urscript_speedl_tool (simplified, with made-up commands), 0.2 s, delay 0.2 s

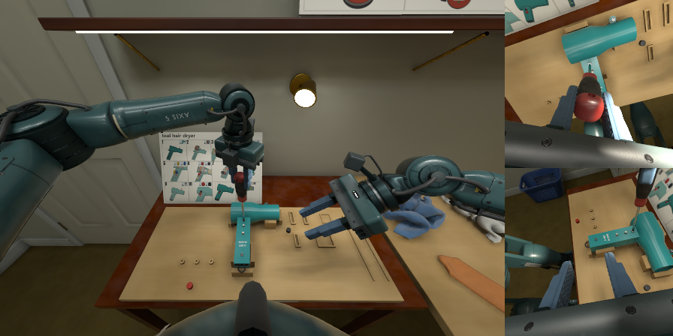R 120 311 211, -77 64 1, 1 0 100, 42. L -31 308 339, 0 100 0, 86 0 -51, 31. Base. Head 0 38. Camera 1289, 0 61 79, 100 0 0

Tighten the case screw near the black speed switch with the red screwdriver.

right: speedl(in_tool([0.000, 0.000, 0.000, 0.00, 0.00, 0.00]), a=5)
right: rq_move(157)
left: speedl(in_tool([0.001, 0.004, -0.007, 0.01, -0.02, -1.47]), a=5)
left: rq_move(255)
set_base([0.000, 0.000, 0.00])
set_head([0.00, 0.00])
